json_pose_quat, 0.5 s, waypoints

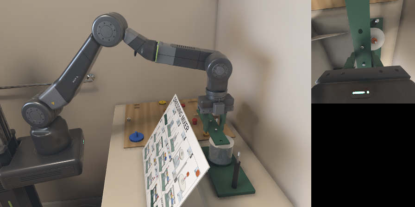R 671 -266 185, 0 1 -100, 99 -14 0, 47. Base. Camera 332 -893 632, 19 88 -44, 97 -23 -5
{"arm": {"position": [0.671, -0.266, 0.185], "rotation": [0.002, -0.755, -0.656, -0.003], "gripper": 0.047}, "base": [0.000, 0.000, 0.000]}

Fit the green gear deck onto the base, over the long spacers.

{"arm": {"position": [0.672, -0.317, 0.186], "rotation": [0.001, -0.755, -0.656, -0.002], "gripper": 0.038}}
